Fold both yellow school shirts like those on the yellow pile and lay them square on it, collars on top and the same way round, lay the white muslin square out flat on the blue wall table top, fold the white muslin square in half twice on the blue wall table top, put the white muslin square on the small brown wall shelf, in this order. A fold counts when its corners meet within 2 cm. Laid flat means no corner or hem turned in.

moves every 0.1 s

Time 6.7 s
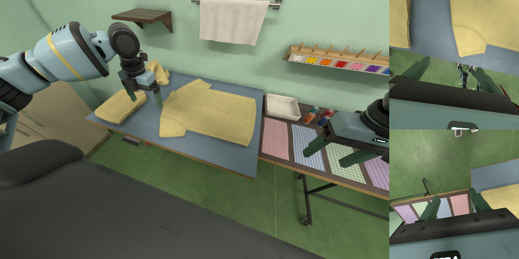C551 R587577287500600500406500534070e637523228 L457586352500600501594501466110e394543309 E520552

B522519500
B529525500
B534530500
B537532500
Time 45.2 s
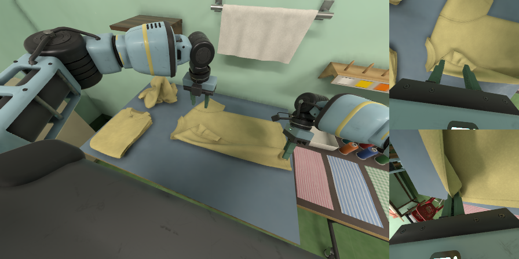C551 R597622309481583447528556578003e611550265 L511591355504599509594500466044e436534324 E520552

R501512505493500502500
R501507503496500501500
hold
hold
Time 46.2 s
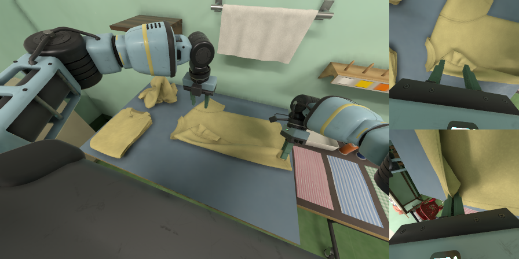C551 R597625310480580443527560575003e604555269 L511591355504599509594500466044e436534323 E520552

R499500496 L499500496 B504500500
R498500495 L498500495 B506500500
R498500493 L497500494 B508500500
R497500492 L497500492 B509500500
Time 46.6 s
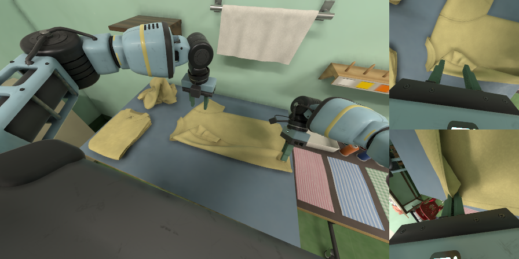C551 R596625307480580443527560575003e608554267 L510591352504599510594500466044e435533323 E520552

R497500491 L497500491 B510500500
R496500489 L496500489 B512500500
R496500488 L496500488 B513500500
R495500487 L495501487e494497499 B514500500
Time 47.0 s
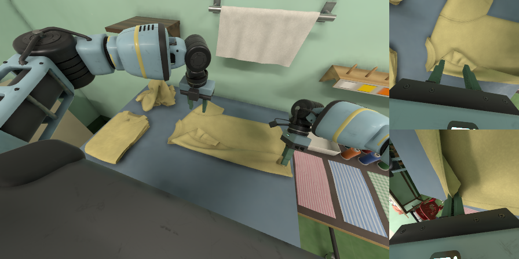C551 R594625303480580443527560575003e613552263 L508591348504599510594500466044e432533323 E520552

R495500486 L495500486e492494498 B514500500
R495500486 L495499486e492496498 B515500500
R495500485 L494500485 B516500500
R495500485 L494501485 B516500500
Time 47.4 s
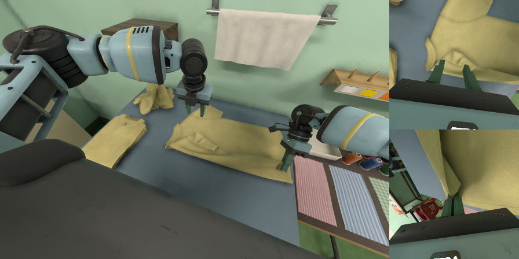C551 R592625297480580444527560575003e618551259 L506591342504599510594500466044e428533323 E520552

R495501485 L495501485 B516500500
R495500485 L495499485 B516500500
R495499485 L495500485 B516500500
R495499486 L495500486 B516500500
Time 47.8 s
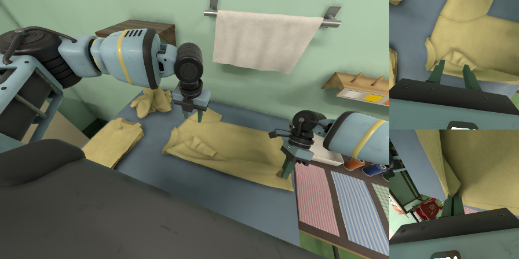C551 R590625290480580443527560575003e622550255 L504592335504599510594500466044e425533322 E520552

R495500486e507495494 L495500487 B515500501
R495500487 L495500487 B514500501
R496500488 L495500487 B513500500
R496499490 L496498489 B511500499
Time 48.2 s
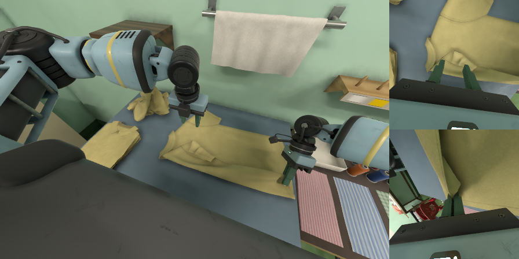C551 R588625284480580443527560575003e625547251 L502591329504599510594500466044e422532321 E520552

R497500490 L497500491e499497499 B510500500
R497500491 L497500491e498497499 B509500500
R497500493 L497500493e498498499 B508500500
R498500494499500500500 L498500495 B506500500
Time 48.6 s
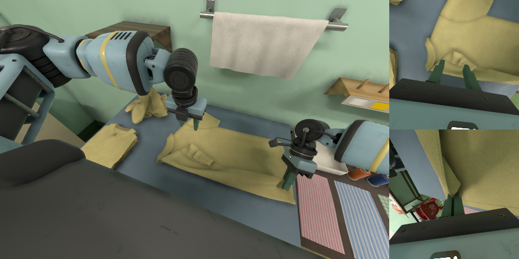C551 R586625281480580443527560575003e627547249 L500591326504599510594500466044e421531321 E520552

R499500496 L499500496 B504500500
R499500497 L499500497 B503500500
hold
hold
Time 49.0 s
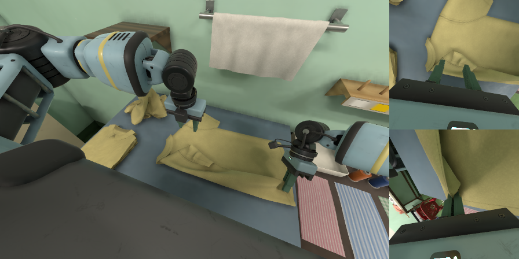C551 R586625279480579443527561575003e627547249 L500591325504599510594500466044e421531321 E520552

hold
L500501499501500500497
L501508497504501499500
L503515493508502498497
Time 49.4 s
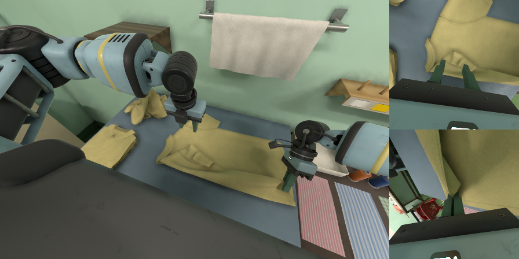C551 R586625279480579443527561575003e627547249 L500593324504599512594500466041e421532321 E520552

L504520491511502497500
L505523489513503496496
L505526488514503496500
L505526488515503496497
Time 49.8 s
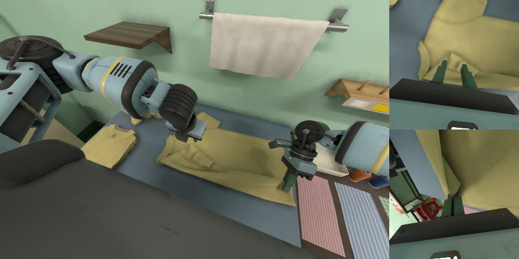C551 R586625279480580443527561575003e627547249 L502603320510595531593502462034e423537322 E520552

L505525488515503496500
L505523488514503496497e516517504
L504520489512503496500e517517502
L504516492510502497500e514515502
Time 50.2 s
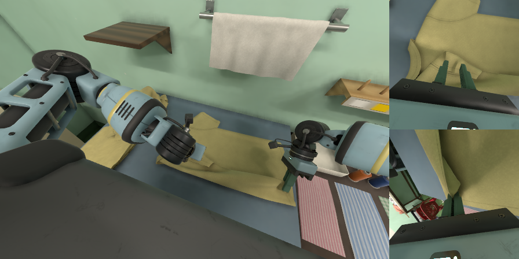C551 R586625279480579443527561575003e627547249 L504613315517586549591505459028e430544323 E520552

L502509495506501498500
hold
hold
hold
